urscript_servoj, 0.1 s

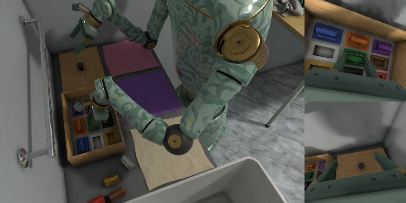R joints 28 3 0 131 143 118 142, 553 -252 177, 76 -1 -65, 0 -100 1, 110. L joints 62 23 -65 97 65 -98 91, 573 75 39, 41 -11 -90, -4 -99 10, 50. Torso joints 228. Base. Camera 503 583 782, -21 -55 -81, -94 35 -1
servoj([0.4817, 0.0544, 0.0033, 2.2872, 2.4888, 2.0598, 2.4778]) # right
rq_move(0) # right
servoj([1.0786, 0.4072, -1.1304, 1.6949, 1.1334, -1.7141, 1.5881]) # left
rq_move(139) # left
set_torso([0.228])
set_base([0.000, 0.000, 0.0000])

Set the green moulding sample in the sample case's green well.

servoj([0.4823, 0.0541, 0.0026, 2.2860, 2.4882, 2.0592, 2.4780]) # right
servoj([1.0735, 0.4060, -1.1322, 1.6862, 1.1243, -1.7024, 1.5800]) # left
rq_move(149) # left
